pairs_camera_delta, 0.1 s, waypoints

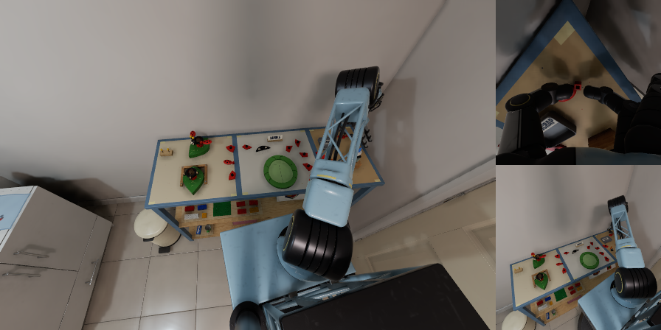R 634 -192 1197, 0 55 83, 78 53 -35, 17, tips 0 -21 158, 30 124 157, 0 19 160, -30 122 159. Camera 1771, 0 -55 -83

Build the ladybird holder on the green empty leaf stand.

position x=+0 y=+3 z=+3 rotation rx=-0.3 ry=+0.4 rz=+0.4 grip=+1 thumb thumb_x=+0 thumb_y=+0 thumb_z=+0 index index_x=+0 index_y=+0 index_z=+0 middle middle_x=+0 middle_y=+0 middle_z=+0 ring ring_x=+0 ring_y=+3 ring_z=-2
